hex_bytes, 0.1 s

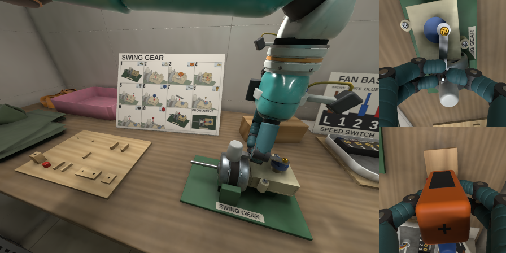R 248 110 384, -2 100 1, 5 -1 100, 36, tips 0 -26 145, 12 26 146, -12 27 146. L 128 174 182, -1 100 0, -47 0 -88, 4, tips 0 13 130, 12 -5 129, -12 -13 131. Base. Head 5 32. Camera 287, 0 53 85, 100 0 0

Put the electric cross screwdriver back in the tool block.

800800800800800800D61800800800800800800800800800800800800800800800FA980081980B8007D680C8007CF819800800800800800
